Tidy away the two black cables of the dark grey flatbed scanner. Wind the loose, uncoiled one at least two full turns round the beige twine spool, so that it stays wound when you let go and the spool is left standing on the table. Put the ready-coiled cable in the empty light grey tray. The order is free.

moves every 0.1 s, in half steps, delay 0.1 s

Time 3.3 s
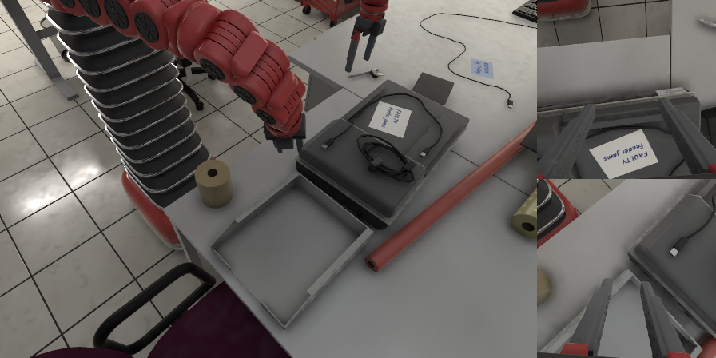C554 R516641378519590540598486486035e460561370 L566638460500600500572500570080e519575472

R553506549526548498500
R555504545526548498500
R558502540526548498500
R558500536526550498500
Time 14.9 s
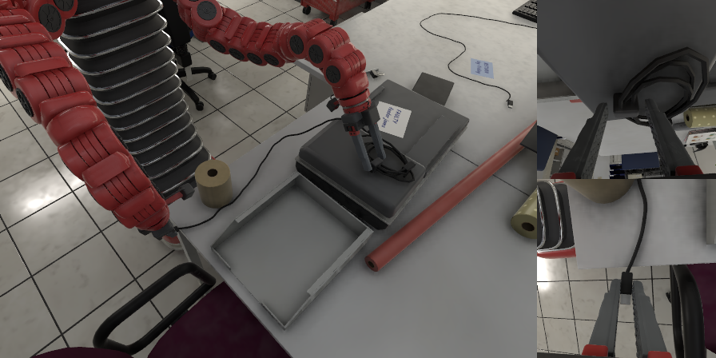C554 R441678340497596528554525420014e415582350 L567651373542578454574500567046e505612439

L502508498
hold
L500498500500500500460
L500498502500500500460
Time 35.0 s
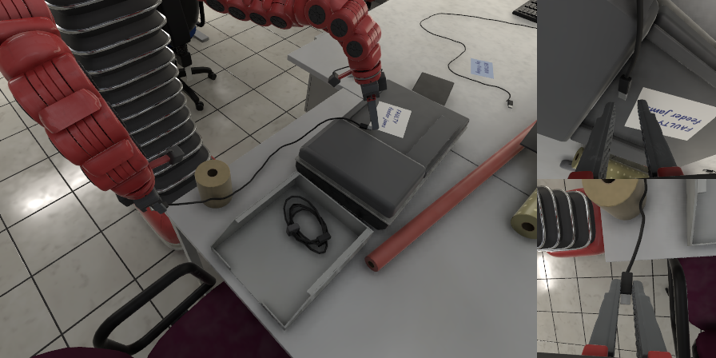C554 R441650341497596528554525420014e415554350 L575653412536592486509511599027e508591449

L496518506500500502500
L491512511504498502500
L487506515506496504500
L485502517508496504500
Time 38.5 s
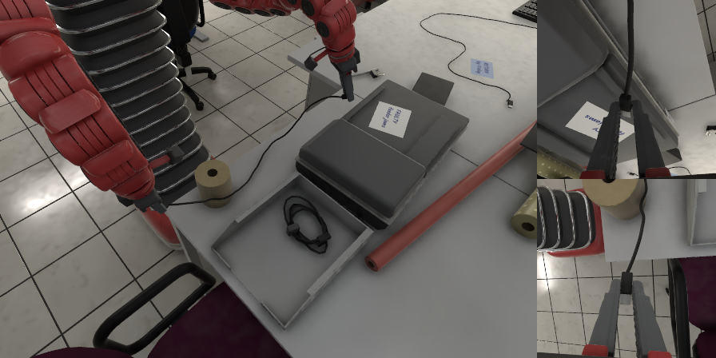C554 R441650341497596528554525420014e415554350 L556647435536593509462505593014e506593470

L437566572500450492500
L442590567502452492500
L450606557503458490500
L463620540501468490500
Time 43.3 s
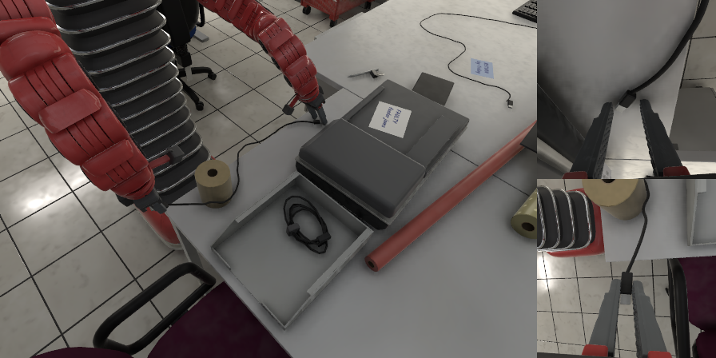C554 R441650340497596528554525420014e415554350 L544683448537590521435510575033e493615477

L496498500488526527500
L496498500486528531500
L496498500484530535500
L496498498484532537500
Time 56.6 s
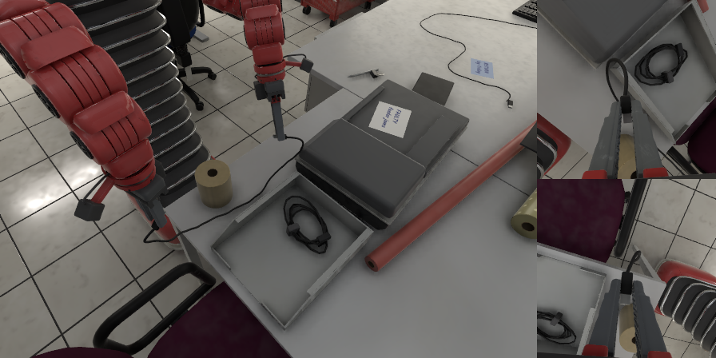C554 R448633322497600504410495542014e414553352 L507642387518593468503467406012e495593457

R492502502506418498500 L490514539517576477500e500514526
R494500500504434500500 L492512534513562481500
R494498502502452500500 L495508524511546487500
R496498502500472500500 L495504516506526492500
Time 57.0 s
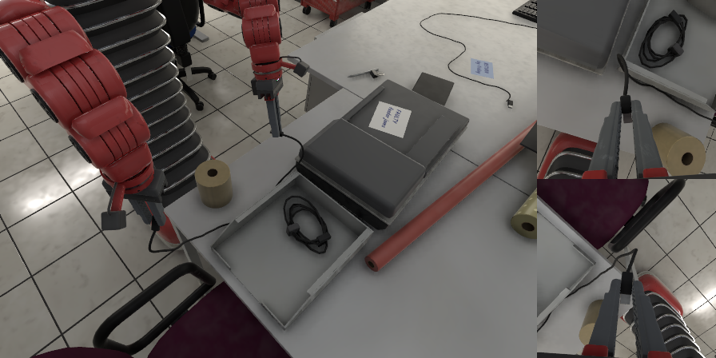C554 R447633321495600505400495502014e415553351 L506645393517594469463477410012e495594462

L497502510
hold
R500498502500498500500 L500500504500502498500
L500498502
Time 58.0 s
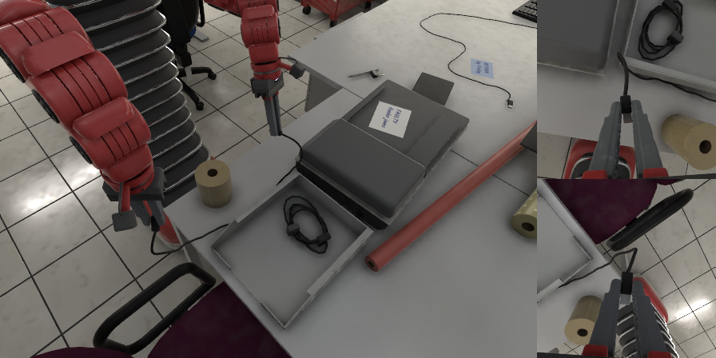C554 R447633321495600505400495493014e415553351 L505645394517594470455480413012e495594462

R516494497498506500500
R518492495496508500500
R523490491496510500500e524492495
R527490490496512500500e530486494
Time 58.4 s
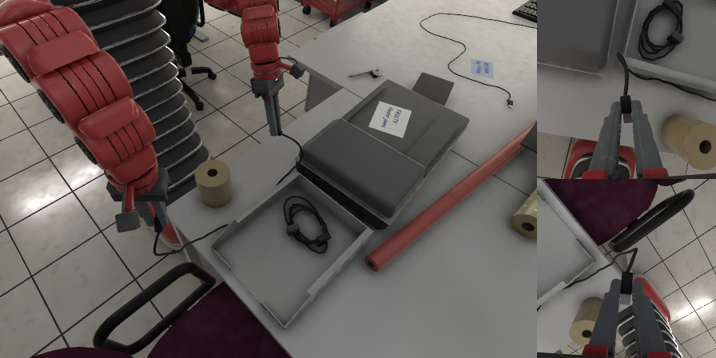C554 R450633320495600504400495496014e417552350 L505645394517594470455480413012e495594462

R527490484496514500500e537488490
R527490478494516500500
R524494473494518500500
R516498469492520500500e525520489 Le500502498
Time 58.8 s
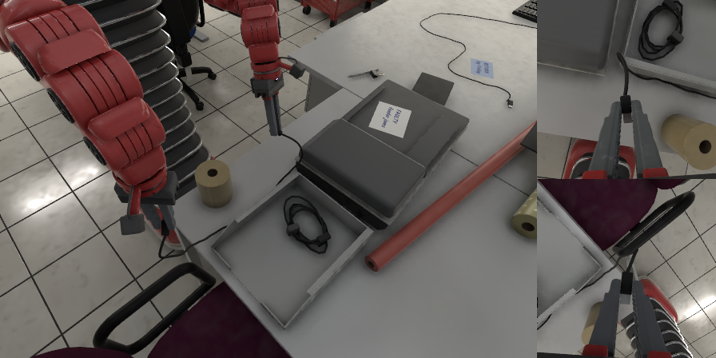C554 R454632317496600503400496503014e422551349 L505645394517594470455480413012e495594462

R506502466492520500500e517536491 Le500502500
R496506466492520500500e508550493
R482514461492522500500e502556494
R472522462492524500500e498564498
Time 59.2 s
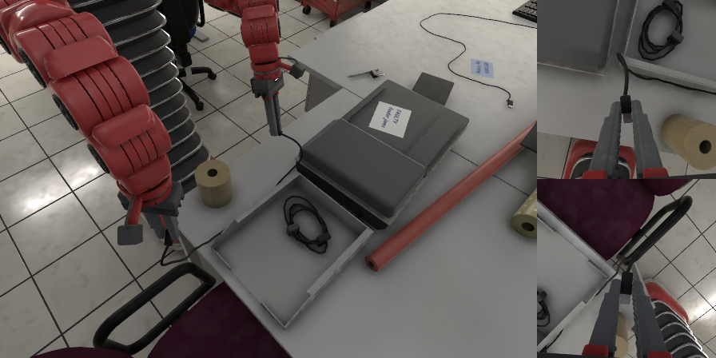C554 R455632312496600500401496514014e424557348 L505645394517594470455480413012e495594462

R468522466492520500500e498566500
R465526476494518502500e504568506
R457528475494516502500e501570510
R445536477494518502500e497576510
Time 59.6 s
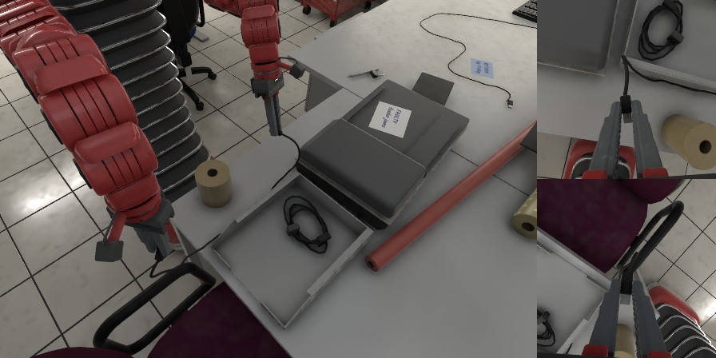C554 R451636307496600497403497525014e423567349 L505645394517594470455480413012e495594462

R433542476492518502500e489580509
R429542478492516502500e483574509
R433536484494512504500e485564509
R443526486494510504500e486548507
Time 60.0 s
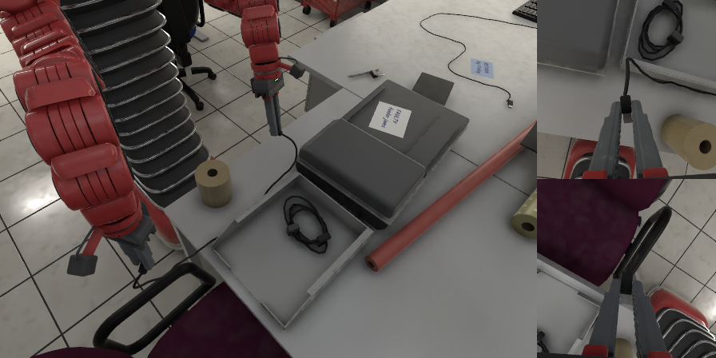C554 R441642303496600494406498534014e421579351 L505646394517594470455480413012e495594462

R454520491e488536505
R460512492494504502500
R464510494496504502500
R466508496496502502500
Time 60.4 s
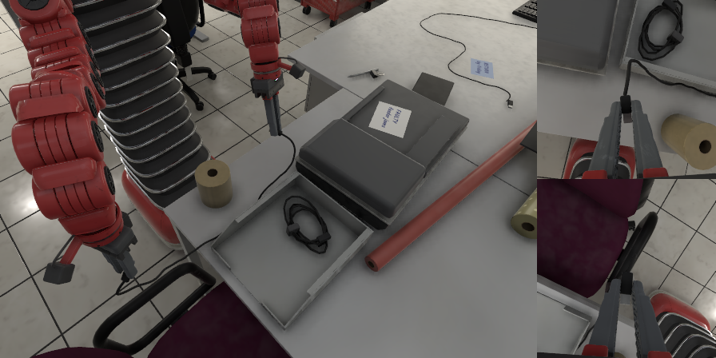C554 R434646301494600492407498537014e418585351 L505646394517594470455480413012e495594462

R466508496496502502500e482504503
R458508495496502502500e474504504 Le500498498
R446508495494502502500e459504508 Le500498498
R426502495492500502500e435510512 Le500498498
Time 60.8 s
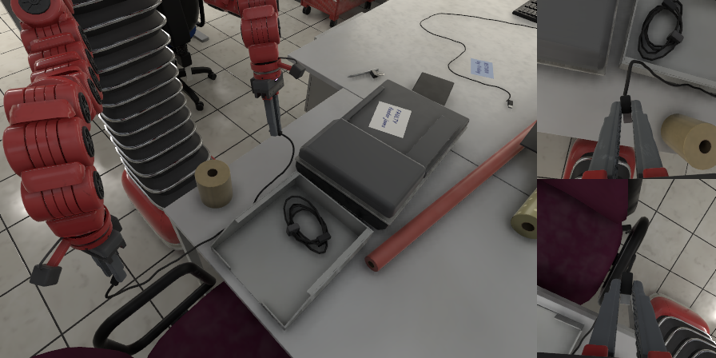C554 R428648300493599491408497538014e415586353 L505645394517594470455480413012e495594462

R412498503490494501500 L498498502
R409494512488486501500e388528521 Le498500498
R420492525488480503500 L498498502
R436486534488474503500e359552513
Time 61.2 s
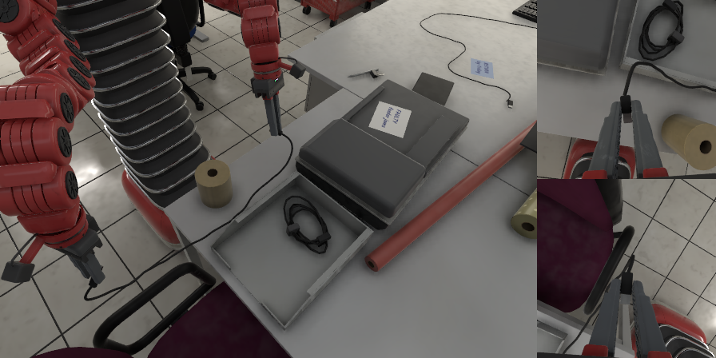C554 R416651301493599487407498536014e408588358 L505646394517594470455480413012e496594462

R454466539486468501500 Le496502498
R465468550486468501500e550580563 L502496504
R480486565486468503500e576600567 Le492496500
R485498573488466507500e556614570
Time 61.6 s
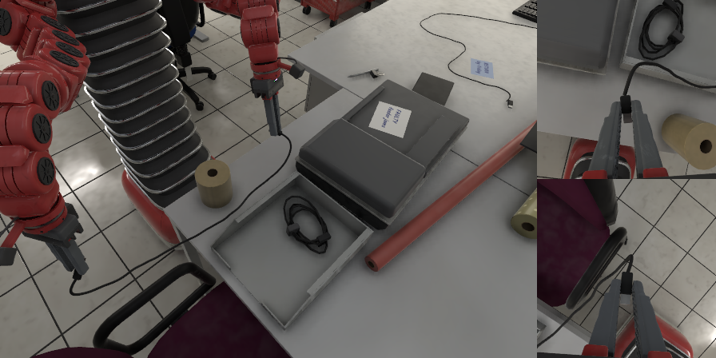C554 R411649306498598483403502523014e411591367 L505645394517594470455480413012e497595462

R500476568482458507500e522608592 Le490494499
R508470569482450507500
R514474573488446505500
R516480573500446502500 Le500504500
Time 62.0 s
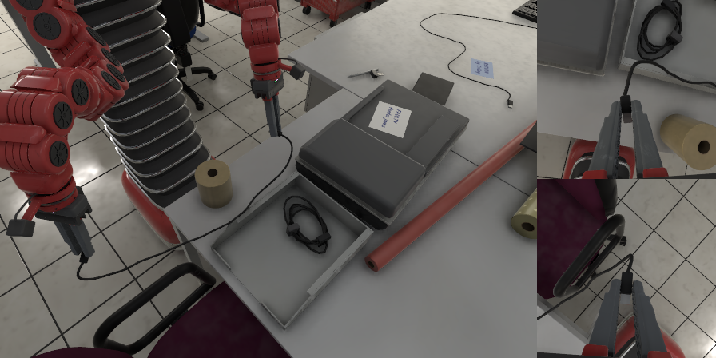C554 R410651315496596472401500512014e411607381 L505645393517594470455480413012e495593462

R518488573508450500500 L500498504
R519496575512452501500 Le508516496
R519496575514456503500 Le512514493
R519502577514460503500e288444431 Le516518493
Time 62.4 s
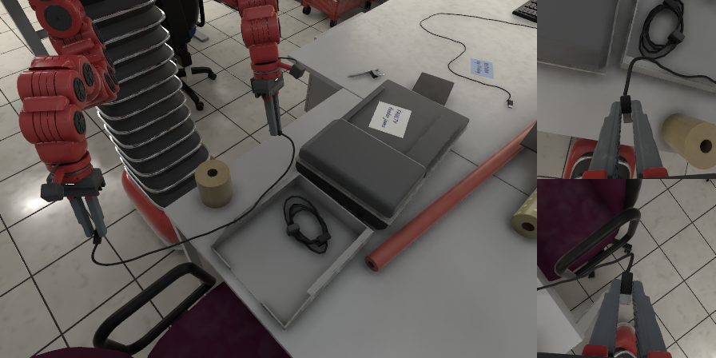C554 R413652326504594465401500489014e398611392 L505646394517594470455480413012e493592463

R517504575514464505500e266410391 Le518520493
R513502577514468505500e284402391 Le518516493
R502504594518472505500e319396421 L500496500
R491506614520474505500e360400457
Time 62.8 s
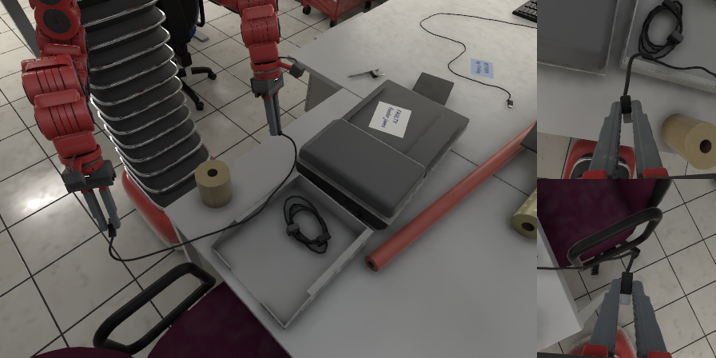C554 R418654328511592462404499472014e377611385 L505646394517594469454480413012e495594462

R485510611520478507500e407418486
R489514587514482505500e450452505
R499512552 L500500504
R502506528504492502500
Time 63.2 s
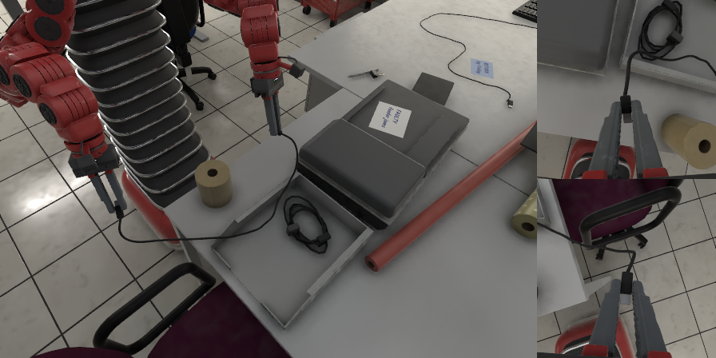C554 R417655343512595470408500462014e365601384 L505645394517594470455480413012e495594462

hold
R498500508
R498498504500498500500
hold
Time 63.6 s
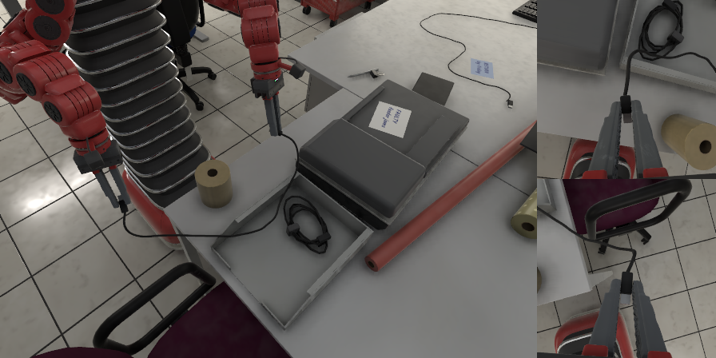C554 R417656345512595472409500459014e365601385 L505645394517594470455480413012e495594462

hold
hold
L496498508
L491498515502500502500
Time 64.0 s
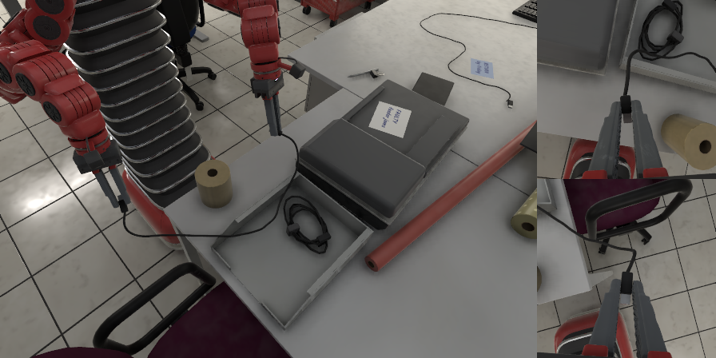C554 R417656345513595472409500459014e365601385 L505645394517594470455480413012e495594462

R498498502 L480498531504500502500
R496498500 L473500544506500504500
R494500500 L467502556508500504500e504494534
R492502500 L464506564510500507500e506490540
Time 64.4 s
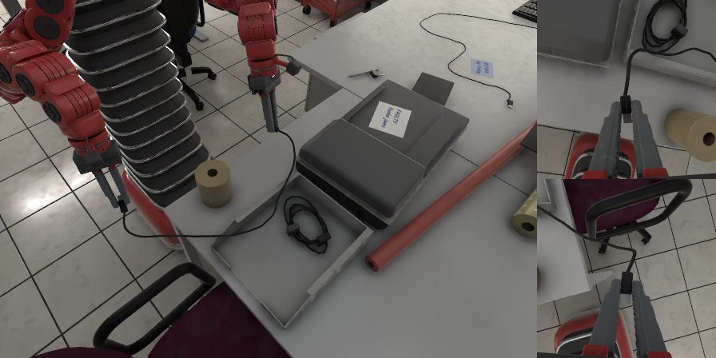C554 R417656345513595472409500459014e365601385 L502646399516595472455482413012e495595466

R488504499 L464514572511500509500e507490545
R486506501498500500500 L467522580513500509500
R480510501496500500500 L471530584515500509500
R476512503 L475536587515500509500
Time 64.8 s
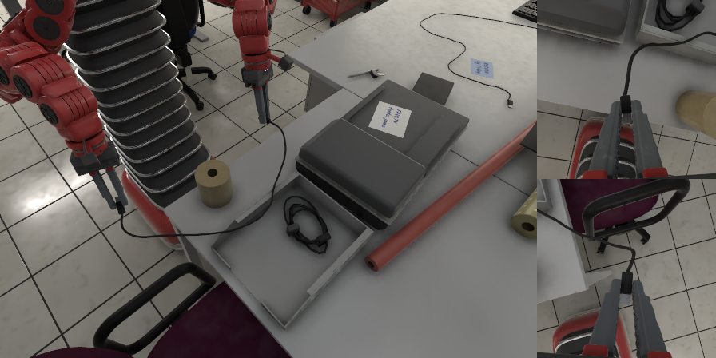C554 R415657345512595471409500459014e363601386 L497649411513597477455485412012e496594473

R470514506496500498500e474514528 L475544587517500511500
R463516510496500496500e469524540 L473548584517500511500
R455518517496500496500e463526550 L469552578517500511500
R448522525498500494500 L468552572517500509500
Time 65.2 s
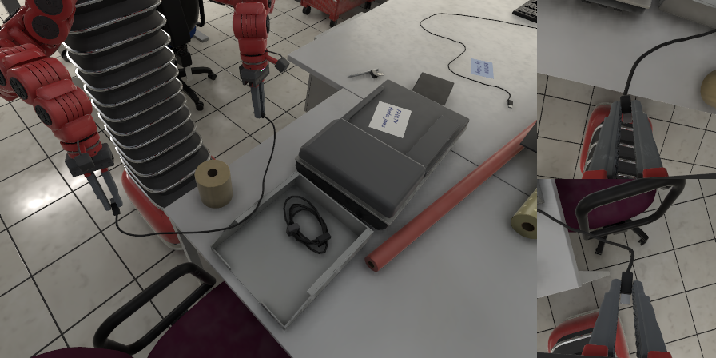C554 R410660345514594469409500459014e358604391 L493656423507599486456491411012e494597481

R444522533502500492500 L462552566517500509500
R440522536505500490500e434490558 L458550560515500509500
R440522538505500488500e430474556 L457548553515500509500
R439524540507500488500 L459544544514500507500
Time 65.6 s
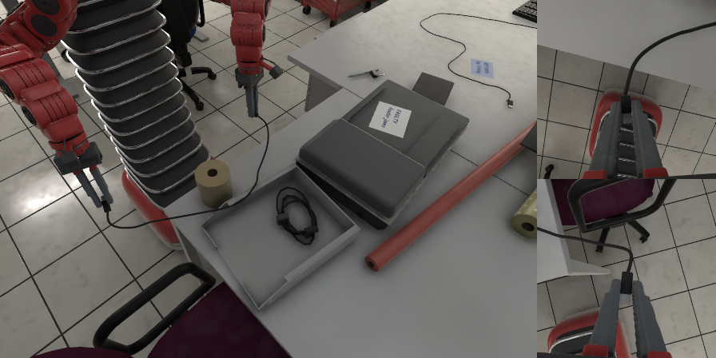C554 R401664350518594471409504459014e349604400 L487664433503600495456496410012e491601485

R452520535 L466534534512500507500
R464514526504500492500 L472526524
R479508515 L483514515
hold
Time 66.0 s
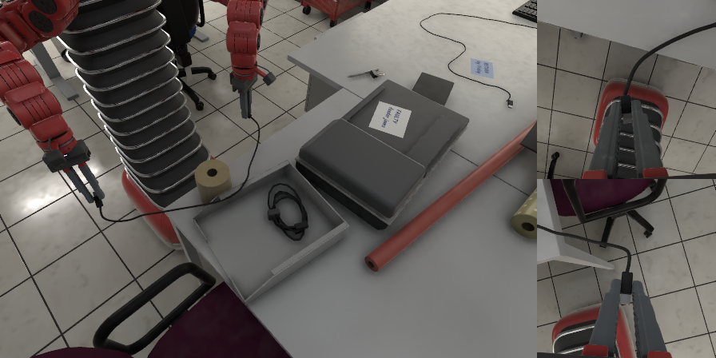C554 R395667355522594473409510459014e343602407 L483669437500600500457500410012e489604486

R494500504
hold
hold
hold
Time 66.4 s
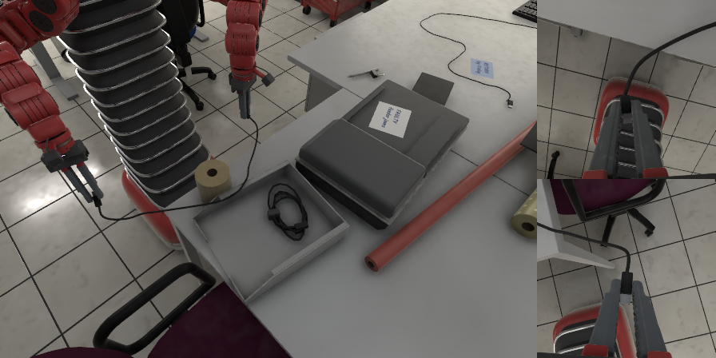C554 R394667355523594473409510459014e342602407 L482670437500600500456500410012e489604486

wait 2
R504492494498502502500 L502496500
R509488487 L506496498500502498500
R522480469496504504500e528518468 L514494495500504498500
R531472452496504504500e545532453 L525494491500506496500
R540466434496506506500e558530433 L533492486498506496500
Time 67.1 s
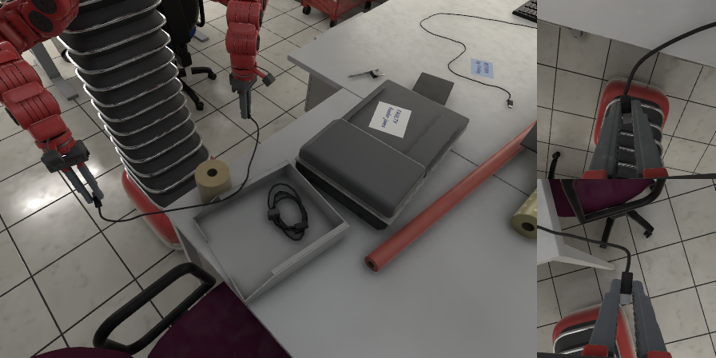C554 R396665352522593472409509460014e345604404 L484669437500600500455500410012e490604485

R549460423496506506500 L539490484498508494500
R555456415496506508500 L547488483496508492500
R560450409494506508500e568472400 L553484481495510490500e509498491
R562446408494506506500e570464402 L561480480493510490500e512496495
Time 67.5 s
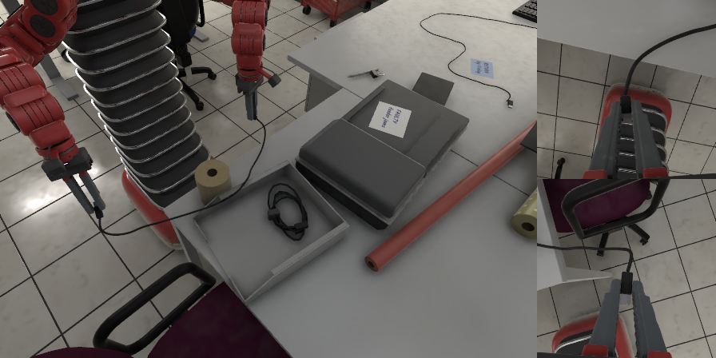C554 R403660340518594470408506462014e355604390 L490668434503600499452500412012e492602484

R564444408494504506500 L565476480491512487500
R561444414494504504500 L571470482491514485500
R561446422492502502500 L573462482489516483500e514490507
R556450433492502500500 L575456487489516483500e513488511
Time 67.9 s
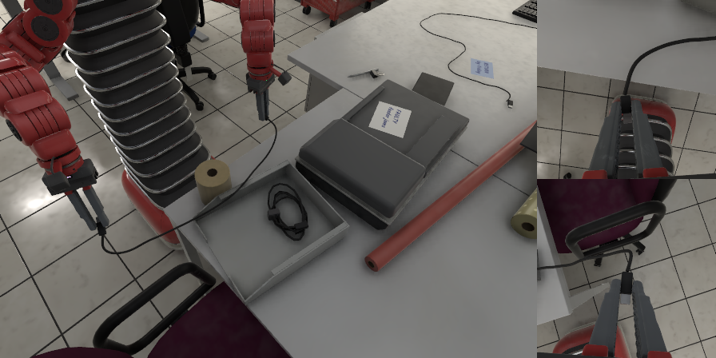C554 R413652326515593468407503464014e366599377 L500665431509599494446500416012e494600484

R551456445490500497500 L575450489487516483500
R545460455490500497500 L570448494489516483500
R538466464490500497500 L566450496489516483500e517480521
R530474476 L552458497491514487500e513488517
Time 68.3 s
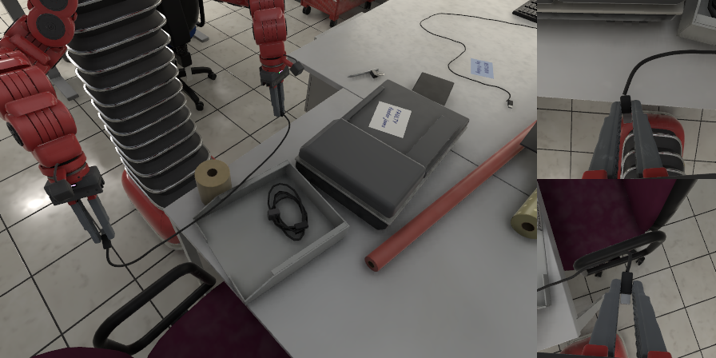C554 R421646317516592464407502464014e373596371 L511658429516598487439500421012e497597487

R521482485 L538468498493510490500
R512488493 L522480499
R504492496498502498500 L512488501
hold
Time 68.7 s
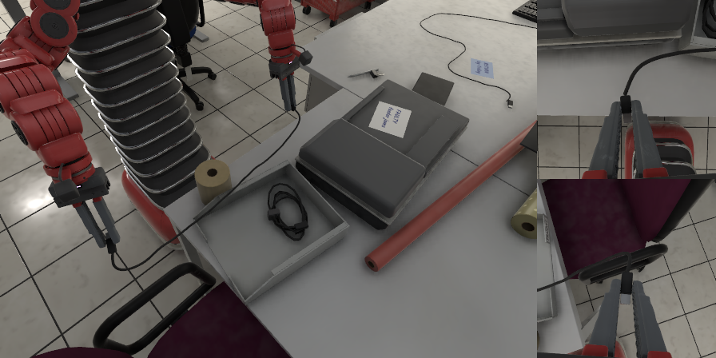C554 R425643315516591462407502464014e376595370 L517653428520596482435500424012e498596488

hold
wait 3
R498498500 L498498502
hold
hold
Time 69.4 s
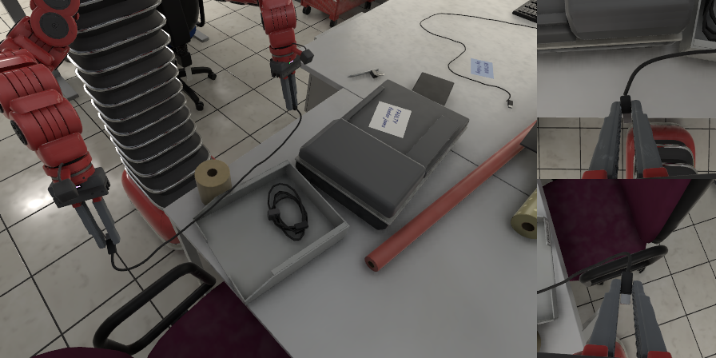C554 R425643314517591461406503465014e376595370 L517653428521596482435500424012e498596488

hold
hold
hold
hold
hold
hold
hold
R498498502
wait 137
R492498507 L500504502500498500500
R485500517 L498514504
R470506532500498498500 L498530504500496502500e488526499
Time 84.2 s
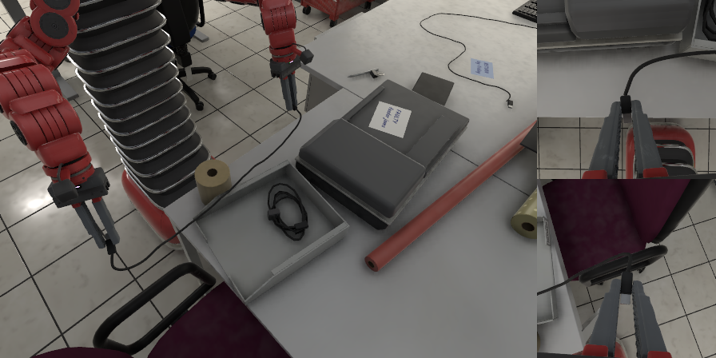C554 R424643315517591461406502465014e375595371 L517654428521596482435500424012e498596488

R459510548 L494544506500494502500e480540499
R450516561502498496500 L492558505500492502500e478544497
R444522571502498496500 L490568505502490502500e476544495
R443528575 L490574505502488504500
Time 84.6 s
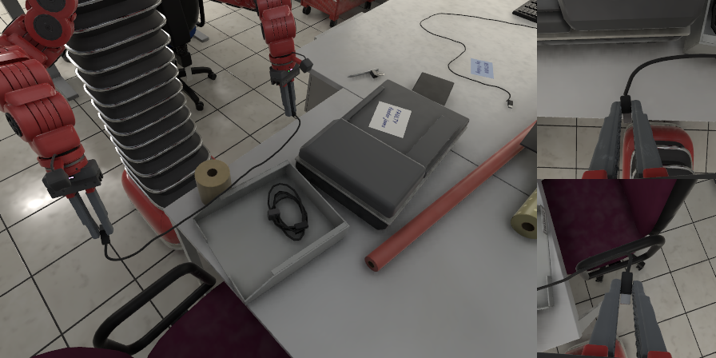C554 R417645323518590461407503464014e366597377 L517662428520597483438499422012e495602488

R443532575504496498500 L490576501504486504500
R447536575 L490576499504486504500
R454536571504496498500 L488572497504486504500
R462534566 L488566501504486502500
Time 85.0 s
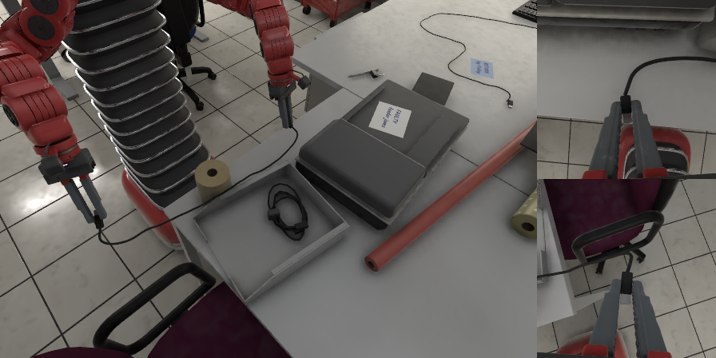C554 R409651333519591462407504463014e356600387 L515674428518597487443499418012e492608486

R468532560504498498500 L490556499
R475528551 L492544500500492500500
R481524541e472488530 L496534500500494500500
R486518531e475474516 L496524500
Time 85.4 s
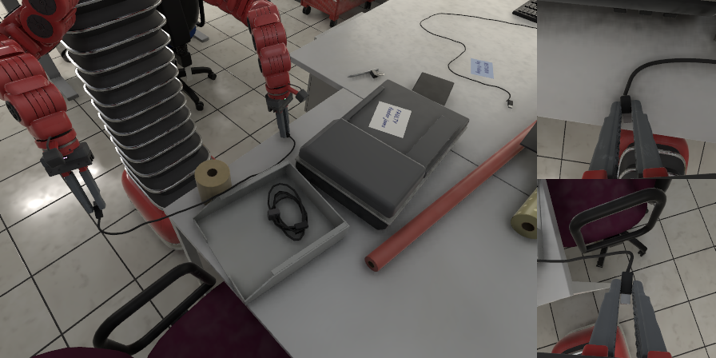C554 R405655341520591464408505462014e351602395 L514682428518598489448499415012e490613484

R491512523502500500500e480466507 L498514500500496498520
R495506514 L496506500
R496502508502500498500
L498500502
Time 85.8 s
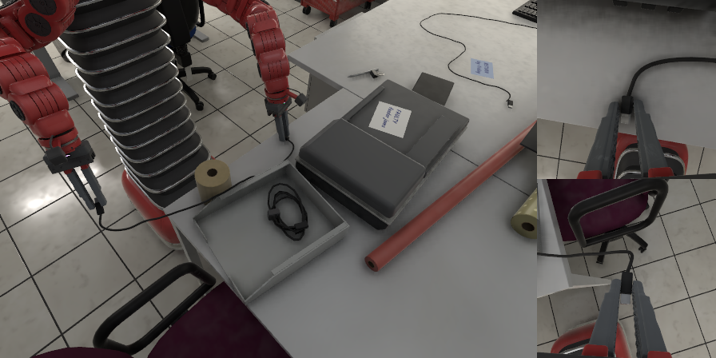C554 R404657344520591465408506462014e348598396 L514684428518598489449500414031e489614483

R500498502
hold
R500498502
hold
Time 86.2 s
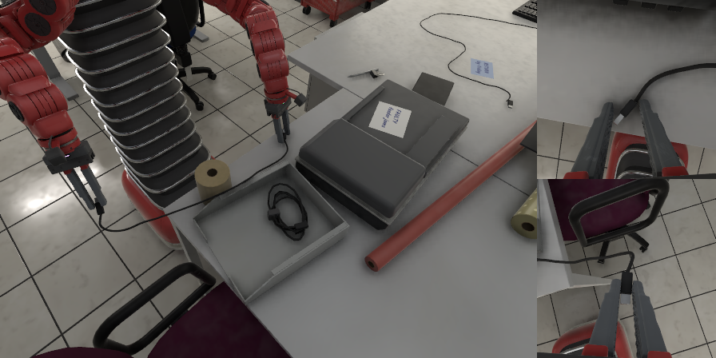C554 R404657344521591465408506462014e348598396 L514684428519598489449500414032e489614483

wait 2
L500494504
L500488506498502500500
L498474508
L494462508498504500481
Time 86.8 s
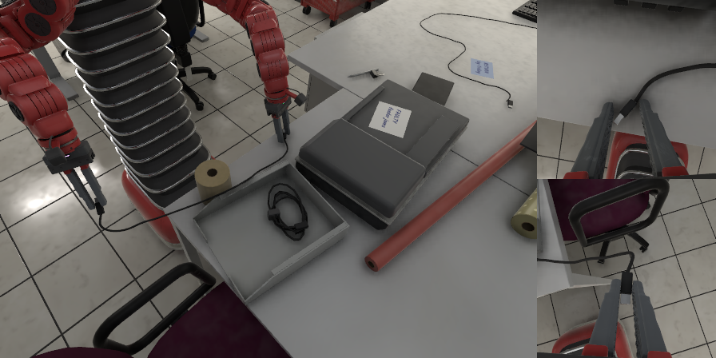C554 R404657344521591465408506462014e348598396 L514683428519598489449500414032e489613485

L486448495498506500500
L479440481500510498500
L471430456498516498500
L466424434498524496497
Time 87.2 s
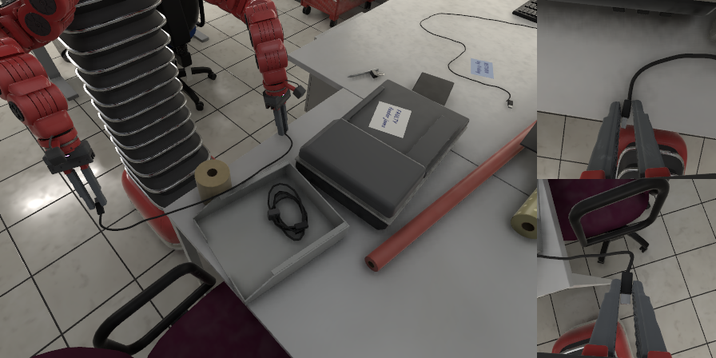C554 R404657344521591465408506462014e348598396 L512676427519597487446499416013e490610484

L467428416496528496493
L470434402496532496500e513464421
L480448395496532496504
L495460393496532496500
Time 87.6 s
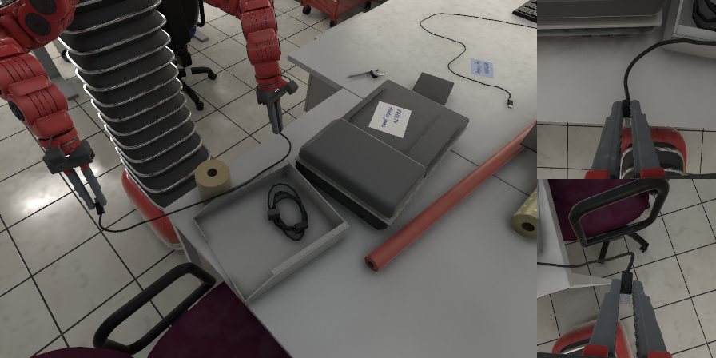C554 R404657344521591465408506462014e348598396 L507666415519597483434499425009e492605473

L510476398494528496500
L522488407494526496500
L531498416494520496500
L539504426494516496500
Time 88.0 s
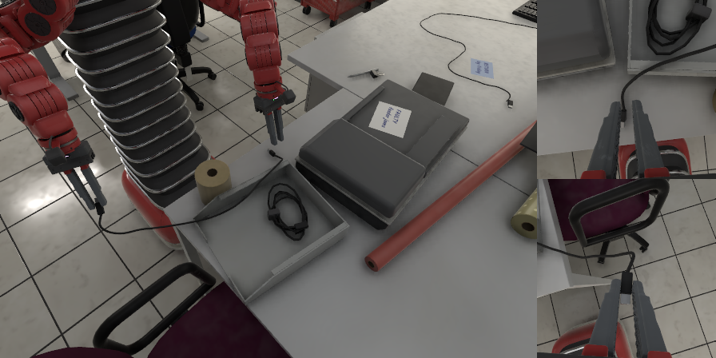C554 R404657344521591465408506462014e348598396 L508662399517596478423499436013e492602461

L542512440496512496500
L543514451496510496500
L536512464496508496500
L527510478498506496500
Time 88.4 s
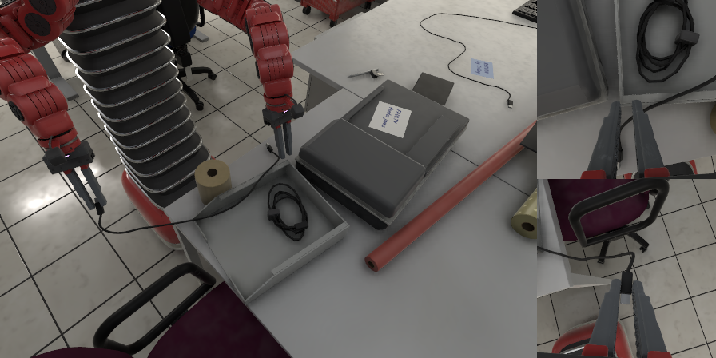C554 R404657344521591465408506462014e348598396 L514664389516596475419498441013e492602453

hold
L508502496
hold
hold
